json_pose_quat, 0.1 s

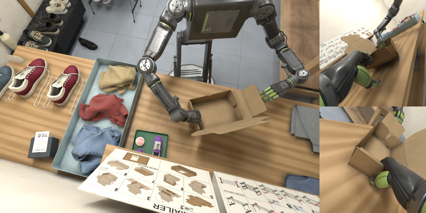R 503 -133 17, 1 2 -100, -18 98 1, 4, tips 15 42 123, 21 61 124, 4 61 125, -12 62 121, -27 62 109. L 409 288 86, 23 -55 -80, -32 74 -60, 60, tips 15 -9 125, 21 -84 126, 4 -84 125, -12 -85 122, -28 -87 109. Base. Camera 803 -332 1078, -34 1 -94, 6 100 -1
{"right": {"position": [0.503, -0.133, 0.017], "rotation": [0.004, -0.089, 0.996, 0.008], "gripper": 0.004, "thumb": [0.015, 0.042, 0.123], "index": [0.021, 0.061, 0.124], "middle": [0.004, 0.061, 0.125], "ring": [-0.012, 0.062, 0.121], "little": [-0.027, 0.062, 0.109]}, "left": {"position": [0.409, 0.288, 0.086], "rotation": [0.062, -0.191, 0.930, -0.309], "gripper": 0.060, "thumb": [0.015, -0.009, 0.125], "index": [0.021, -0.084, 0.126], "middle": [0.004, -0.084, 0.125], "ring": [-0.012, -0.085, 0.122], "little": [-0.028, -0.087, 0.109]}, "base": [0.000, 0.000, 0.000]}

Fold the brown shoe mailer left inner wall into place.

{"right": {"position": [0.501, -0.134, 0.010], "rotation": [0.003, -0.089, 0.996, 0.003], "gripper": 0.000, "thumb": [0.019, 0.067, 0.111], "index": [0.021, 0.047, 0.120], "middle": [0.004, 0.055, 0.122], "ring": [-0.012, 0.060, 0.120], "little": [-0.028, 0.062, 0.109]}, "left": {"position": [0.416, 0.257, 0.091], "rotation": [0.063, -0.181, 0.924, -0.332], "little": [-0.028, -0.086, 0.109]}}
